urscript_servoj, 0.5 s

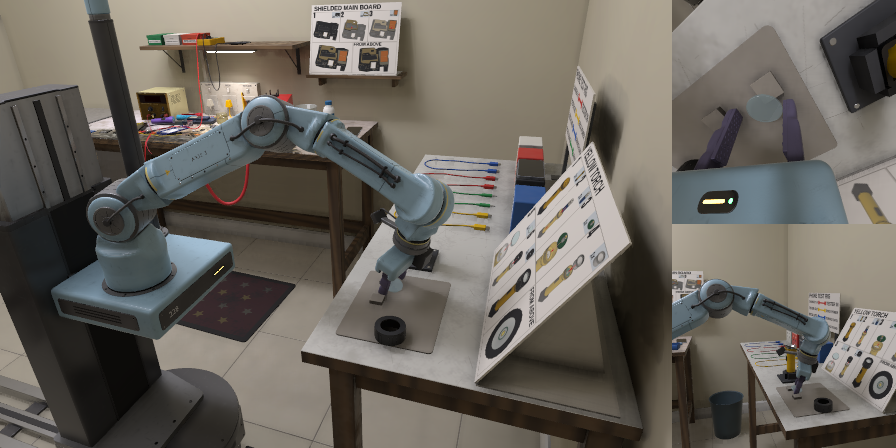R joints -15 58 -27 63 4 98 -25, 670 71 24, -25 21 -94, 35 93 12, 50. Torso joints 413. Base. Camera 849 -721 533, -33 84 -44, 94 35 -4
servoj([-0.2610, 1.0071, -0.4736, 1.0982, 0.0746, 1.7190, -0.4326])
rq_move(77)
set_torso([0.413])
set_base([0.000, 0.000, 0.0000])

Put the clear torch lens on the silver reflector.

servoj([-0.2603, 1.0065, -0.4741, 1.0985, 0.0735, 1.7196, -0.4325])
rq_move(127)
